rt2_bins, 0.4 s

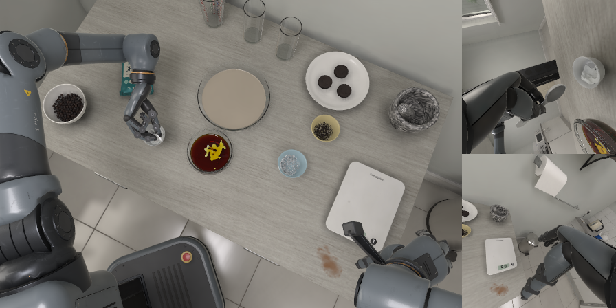R 619 3 406, 0 0 -100, 100 0 0, 96, tips 17 -13 122, 29 106 123, 6 107 125, -18 107 121. L 249 445 139, 28 -84 -47, 96 29 5, 0, tips 17 -40 124, 24 -55 125, 6 -53 123, -14 -43 57. Camera 364 108 1053, 6 23 -97, 95 -32 -1

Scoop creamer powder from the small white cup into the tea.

0 128 128 128 128 128 128 0 128 128 128 128 128 128 128 128 128 128 128 128 105 140 115 125 111 119 255 128 128 128 128 128 128 128 128 128 128 128 128
